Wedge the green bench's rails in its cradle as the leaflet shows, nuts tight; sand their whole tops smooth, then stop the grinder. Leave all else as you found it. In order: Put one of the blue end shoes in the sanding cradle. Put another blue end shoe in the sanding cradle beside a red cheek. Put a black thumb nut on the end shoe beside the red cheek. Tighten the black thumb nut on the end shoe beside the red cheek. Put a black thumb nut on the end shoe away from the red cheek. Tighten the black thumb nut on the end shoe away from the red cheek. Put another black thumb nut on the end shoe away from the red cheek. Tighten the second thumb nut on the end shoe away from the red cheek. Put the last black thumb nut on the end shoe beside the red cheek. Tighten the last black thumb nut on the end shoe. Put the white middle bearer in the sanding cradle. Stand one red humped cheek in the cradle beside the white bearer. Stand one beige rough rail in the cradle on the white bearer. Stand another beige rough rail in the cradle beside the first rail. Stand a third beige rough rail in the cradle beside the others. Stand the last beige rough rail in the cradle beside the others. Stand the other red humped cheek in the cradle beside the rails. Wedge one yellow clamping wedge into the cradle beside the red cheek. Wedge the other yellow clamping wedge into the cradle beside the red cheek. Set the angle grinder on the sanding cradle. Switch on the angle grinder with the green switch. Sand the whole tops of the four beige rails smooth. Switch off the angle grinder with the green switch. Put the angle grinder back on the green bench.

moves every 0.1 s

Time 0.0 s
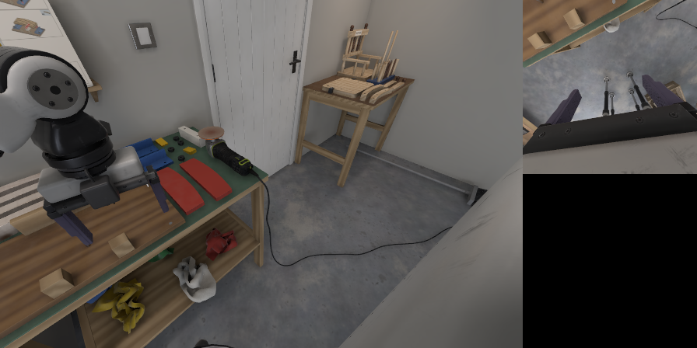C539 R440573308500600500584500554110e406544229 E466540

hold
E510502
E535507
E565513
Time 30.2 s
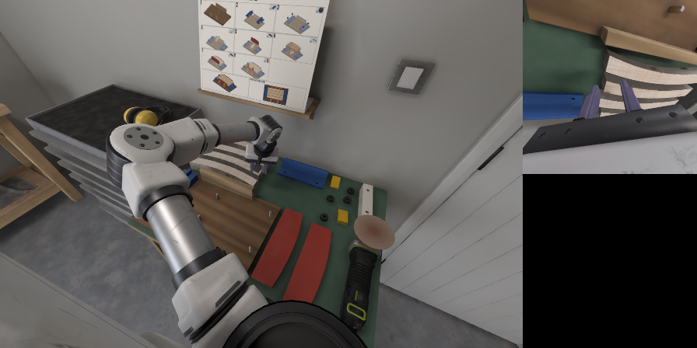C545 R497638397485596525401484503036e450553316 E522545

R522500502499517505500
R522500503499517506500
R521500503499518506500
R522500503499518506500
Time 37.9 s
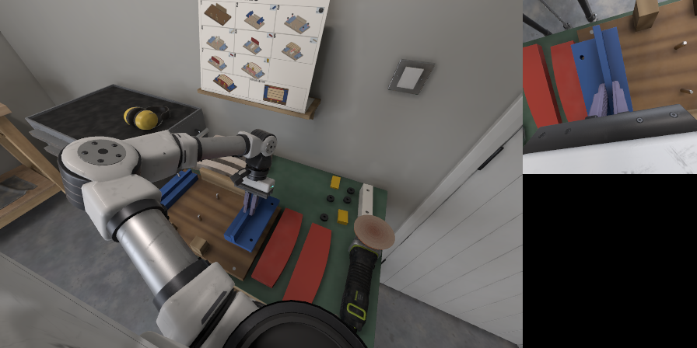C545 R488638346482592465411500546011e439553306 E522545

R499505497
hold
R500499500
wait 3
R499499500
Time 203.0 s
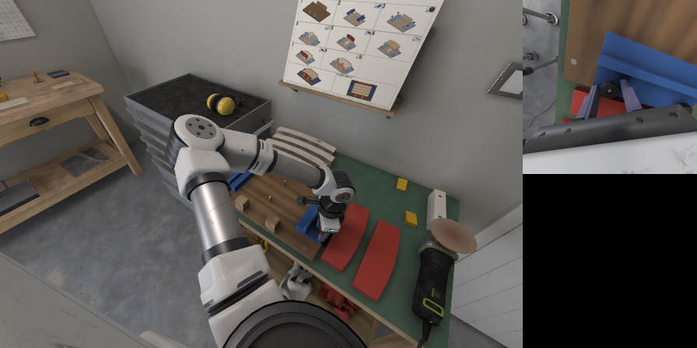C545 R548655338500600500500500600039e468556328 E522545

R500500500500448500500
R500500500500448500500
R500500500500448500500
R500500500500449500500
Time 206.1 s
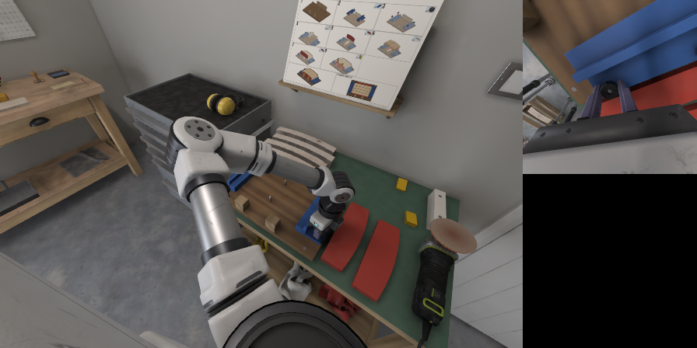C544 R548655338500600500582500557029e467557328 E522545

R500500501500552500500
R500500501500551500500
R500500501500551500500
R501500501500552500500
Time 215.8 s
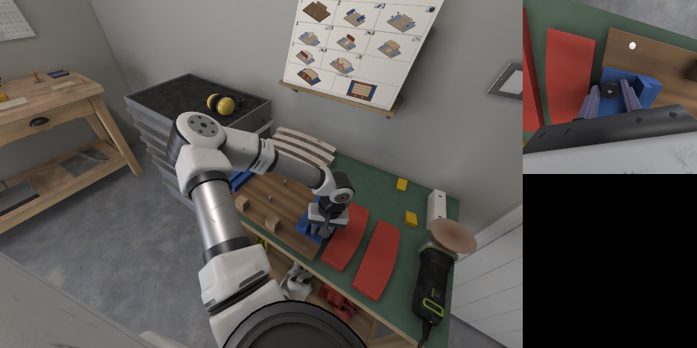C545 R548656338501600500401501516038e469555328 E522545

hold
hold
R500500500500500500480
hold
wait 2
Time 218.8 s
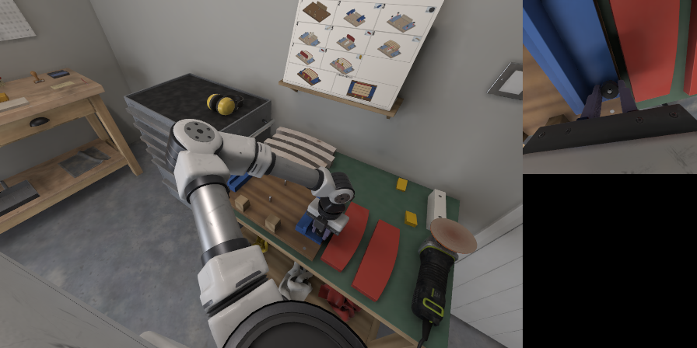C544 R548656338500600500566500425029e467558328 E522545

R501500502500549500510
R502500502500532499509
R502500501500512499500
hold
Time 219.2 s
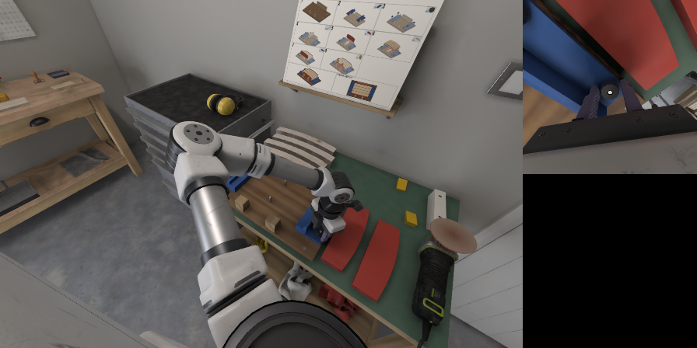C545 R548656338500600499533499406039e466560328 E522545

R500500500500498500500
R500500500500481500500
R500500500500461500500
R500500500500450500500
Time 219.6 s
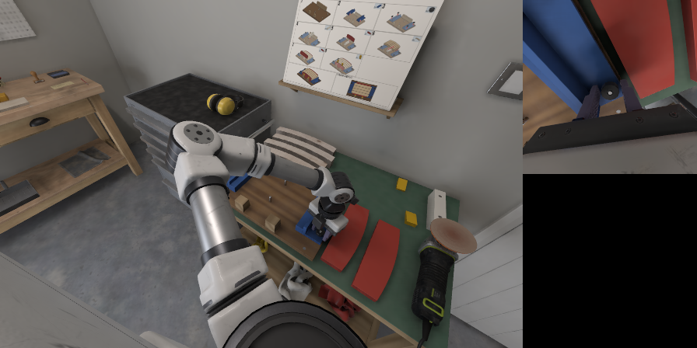C545 R548656338501600500566499425038e466559328 E522545

R500500500500448500500
R500500500500448500500
R500500500500449500500
R500500500500449500500
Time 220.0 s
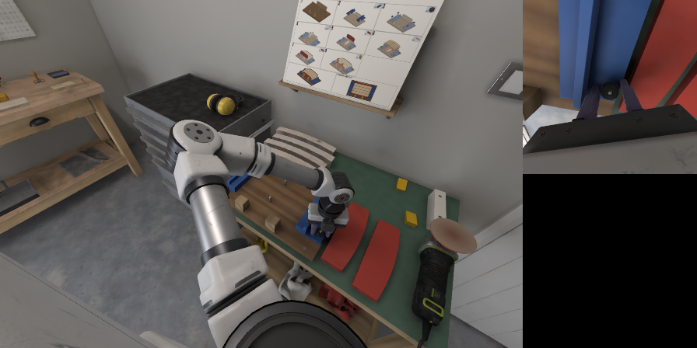C545 R548656338501600500600499492038e466559328 E522545

R500500500500449500500
R500500500500448500500
R500500500499448500500
R500500500499449500500
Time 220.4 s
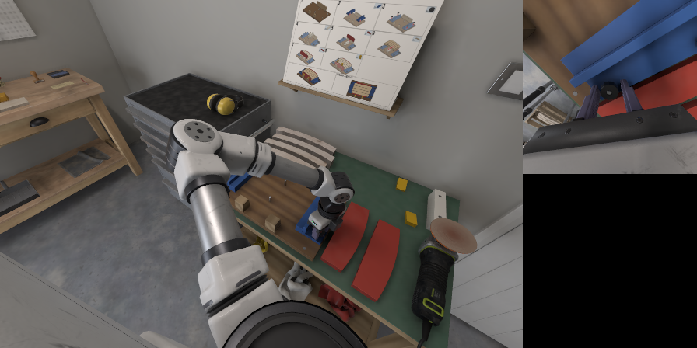C545 R548656338501600499577500564038e467558328 E522545

R500501500500449500500
R500500500500448500500
R500500500500448500500
R500500500500449500500
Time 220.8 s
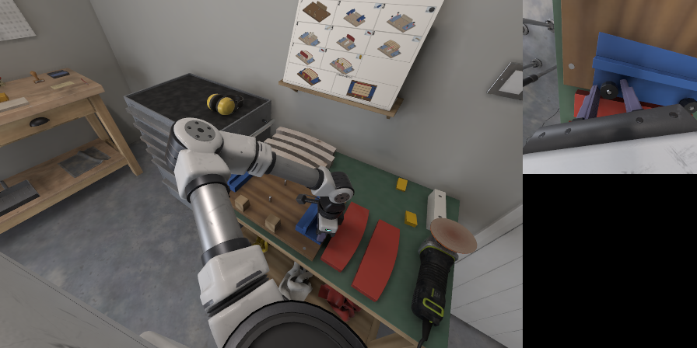C545 R548656338501600500519500598038e467558328 E522545

R500500500500449500500
R500500500500448500500
R500500500500448501500
R500500500500449501500
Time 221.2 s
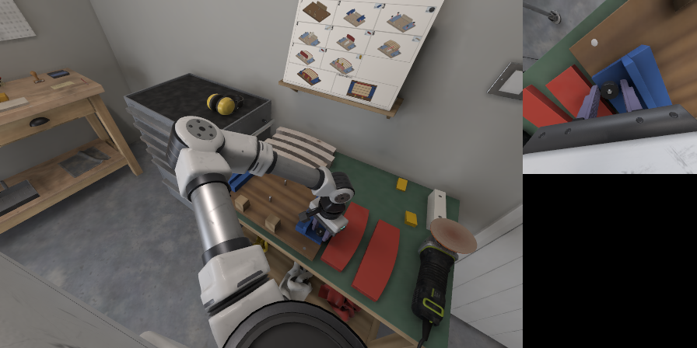C545 R548656338500600500438500578038e468557328 E522545

R500500500500449500500
R500500500500448500500
R500500500500451500500
R500500500500468500500
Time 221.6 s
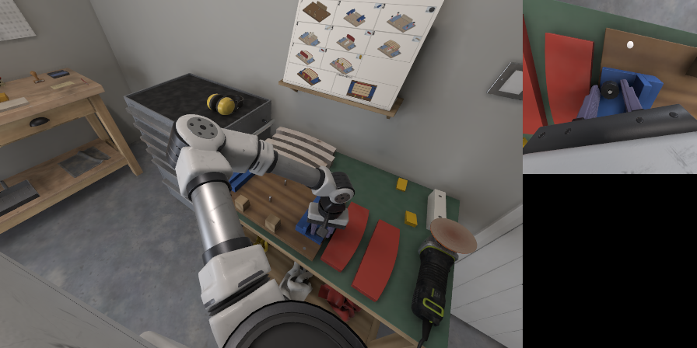C545 R548656338500600500402500518038e468556328 E522545

R500500500500487500500
hold
hold
R500500500500501500480
hold
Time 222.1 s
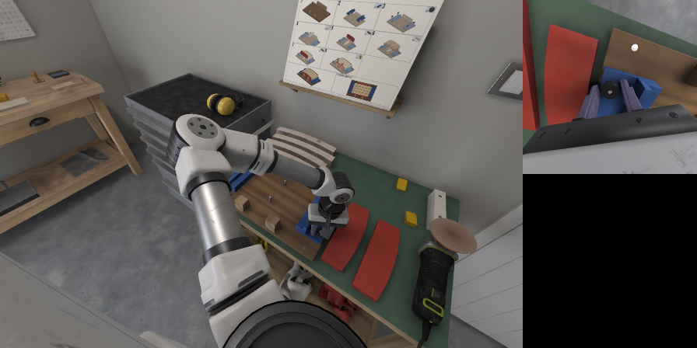C545 R548656338500600500401500513038e468556328 E522545

hold
hold
hold
hold
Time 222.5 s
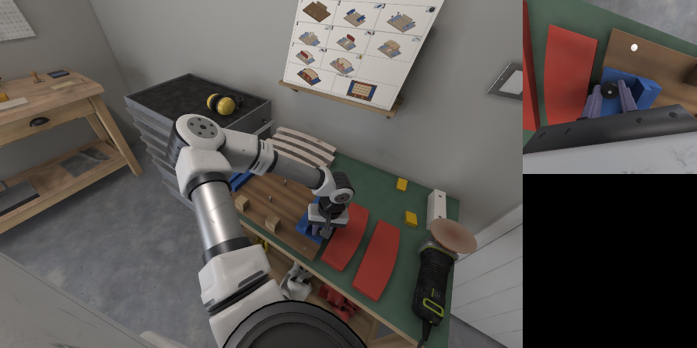C545 R548656338500600500401500513029e468556328 E522545

R500500500500502500500
R500500500500519500500
R500500500500539500500
R500500500500550500500
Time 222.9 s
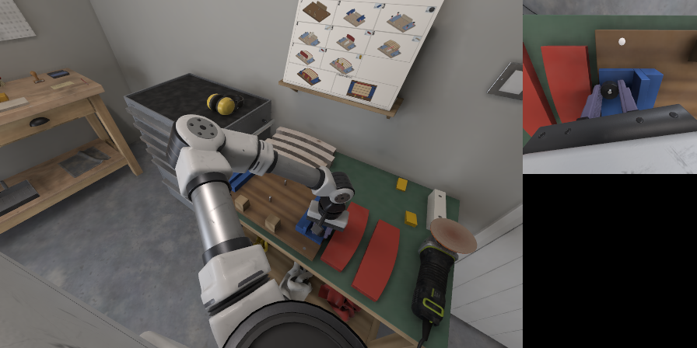C545 R548656338500600500413500549029e468556328 E522545

R500500500500552500500
R500500500500551500500
R500500500500551499500
R500500500500552499500
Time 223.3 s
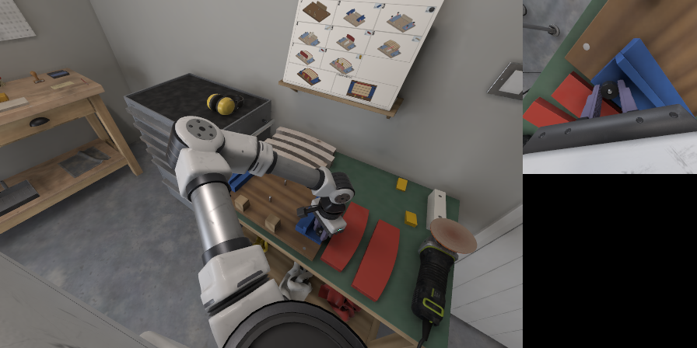C545 R548656338501600500472500596029e468557328 E522545

R500500500500552500500
R500500501500551500500
R500500501500551500500
R500500501500552500500
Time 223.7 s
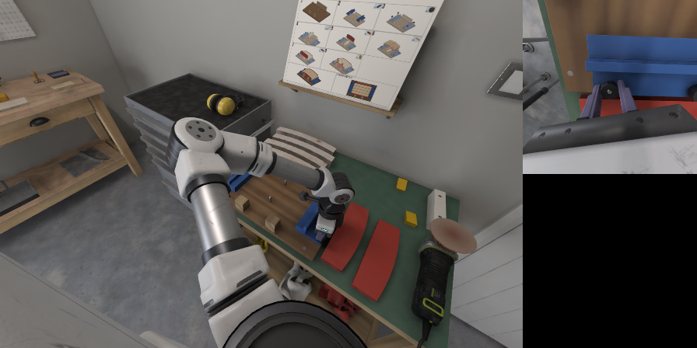C544 R548656338500600500538500592029e467558328 E522545

R500500501500552500500
R500500501500552500500
R500500501500551500500
R500500501500551500500
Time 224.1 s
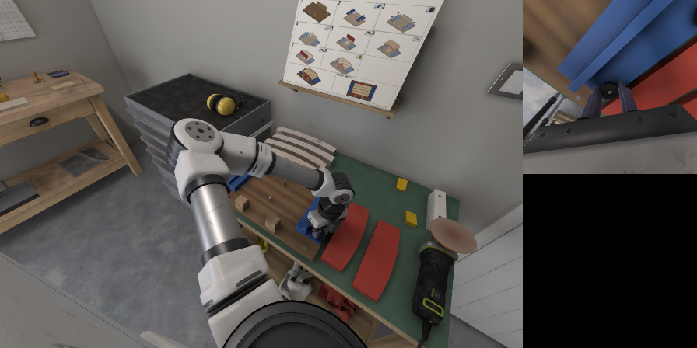C544 R548656338500600500592500540029e467558328 E522545

R500500501500552500500
R500500502500552500500
R501500502500551500500
R501500502500551500500
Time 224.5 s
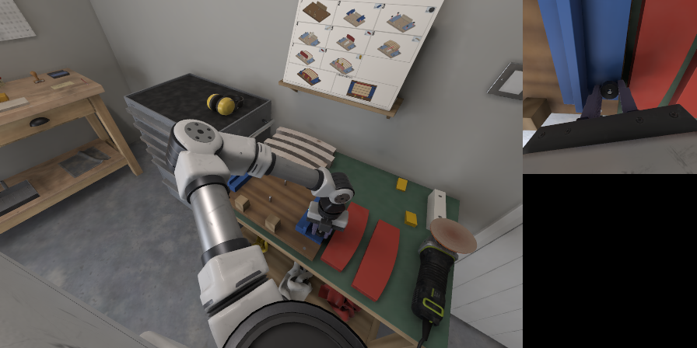C544 R548656338500600499593500464029e467559328 E522545

R501500502500552500500
R501500501500552499500
R500500500500550499500
R499500500500533500500
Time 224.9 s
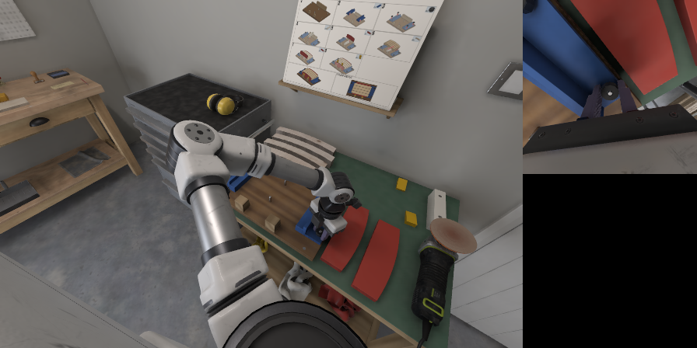C545 R548656338501600499539499408029e466559328 E522545

R500500500500492500500
hold
hold
hold
hold
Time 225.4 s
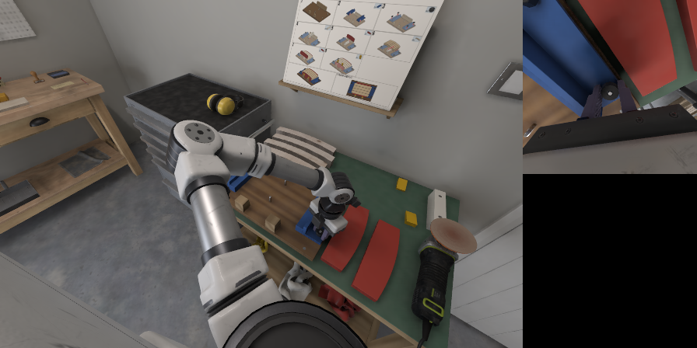C545 R548656338501600500549499413029e467559328 E522545

R500500500500506500500
R500500500500513500500
R500500500500517500500
R500500500500517500510
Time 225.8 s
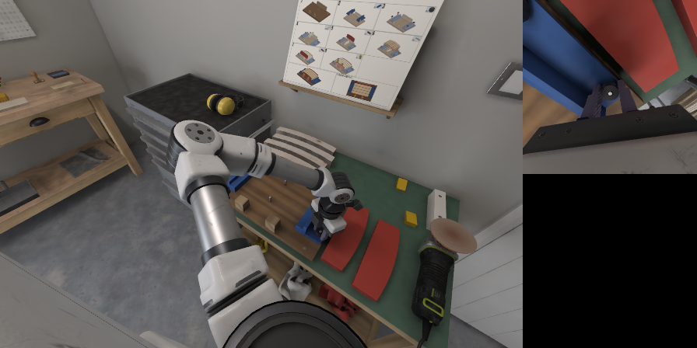C545 R548656338501600500537499407029e467559328 E522545

R500500500500512500500
hold
hold
hold
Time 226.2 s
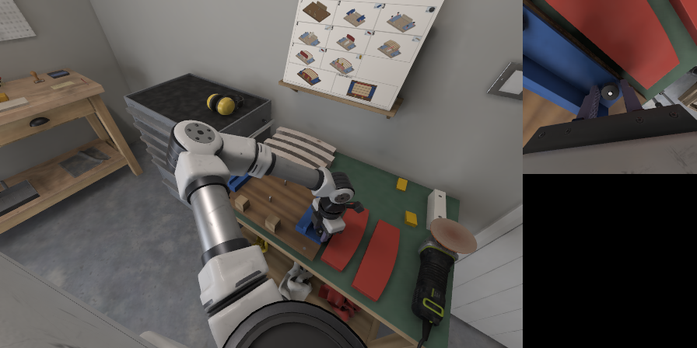C545 R548656338501600500527499404039e467559328 E522545

hold
hold
hold
R500489500
R500477500
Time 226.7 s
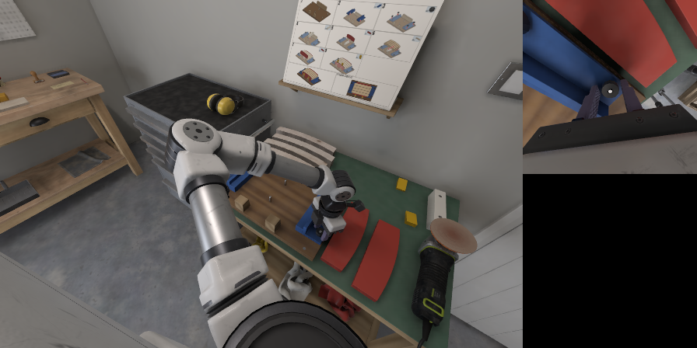C545 R548653338501600500527499404039e466558327 E522545

R500469500
R500468500
R499479500
hold
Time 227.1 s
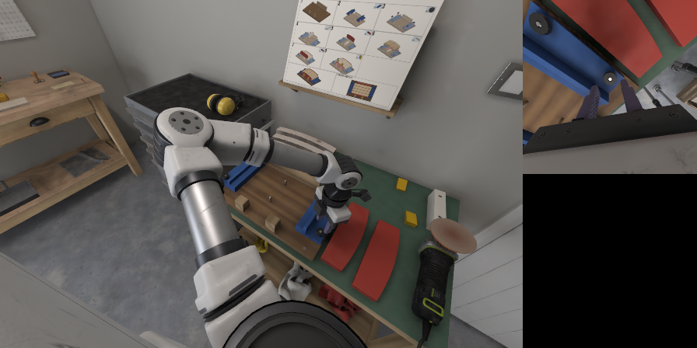C544 R548643338501600500527500404039e464551325 E522545

R500500500
hold
B501500499
B509503494
B524506486
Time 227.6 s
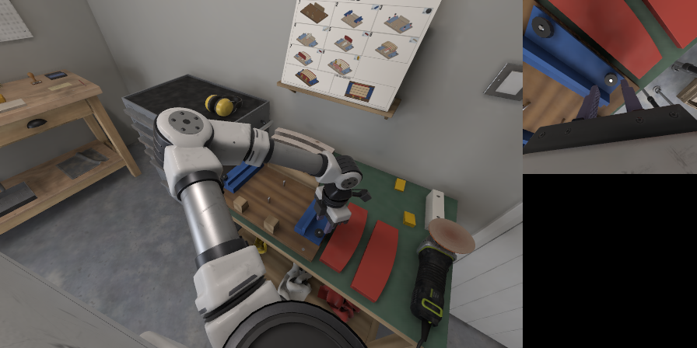C544 R548642338501600500527500404039e464552324 E522545

B538510478
B544511474
B540511476
B528508483
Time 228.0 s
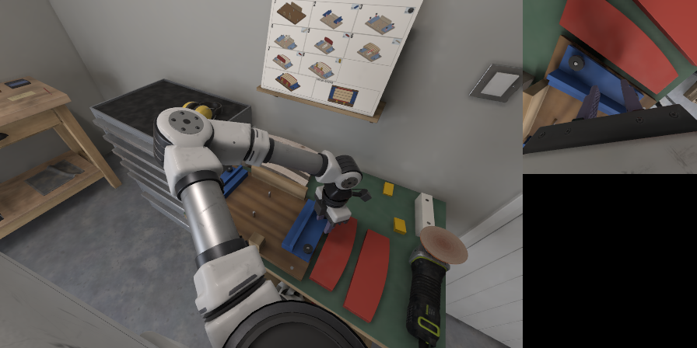C545 R548643338501600499527499404039e463551322 E522545

B512503492
hold
R500498498
hold
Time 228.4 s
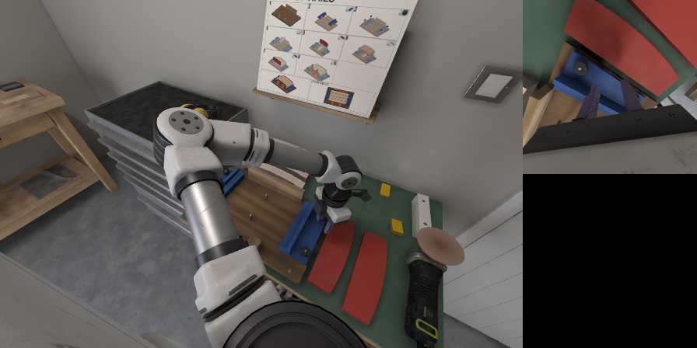C544 R548643338501600500527499404039e465551325 E522545

hold
hold
hold
R505486501500499500517e497507501
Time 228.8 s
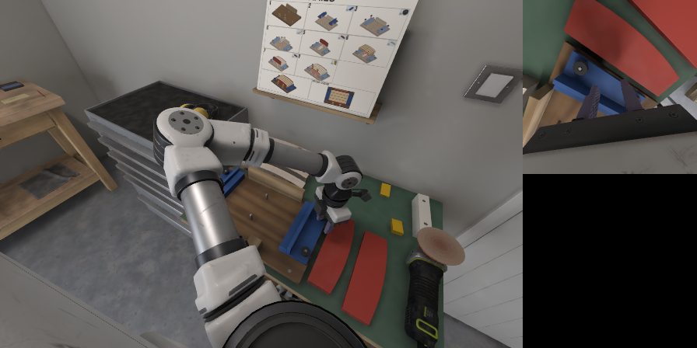C544 R548642338500600500527499404039e464551325 E522545

R512475503500497500500e499506502
R527482506499493499500
R542496508499490499500
R551504510499488498500
